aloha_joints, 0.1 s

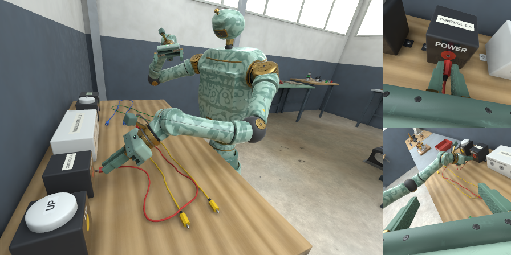R joints 64 38 -18 144 -130 96 8, 395 -78 320, 44 81 -39, 81 -54 -22, 110. L joints 62 30 -42 72 -158 54 2, 754 256 59, 81 -16 -57, -20 -98 0, 14. Torso joints 279. Base. Camera 821 693 369, -56 -72 -40, -81 58 10
[1.074, 0.532, -0.733, 1.255, -2.750, 0.950, 0.036, 0.13, 1.123, 0.657, -0.315, 2.505, -2.262, 1.668, 0.139, 1.00, 0.279, 0.000, 0.000, 0.000]

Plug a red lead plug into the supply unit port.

[1.100, 0.501, -0.737, 1.193, -2.738, 0.927, 0.015, 0.00, 1.123, 0.657, -0.315, 2.504, -2.261, 1.668, 0.138, 1.00, 0.279, 0.000, 0.000, 0.000]
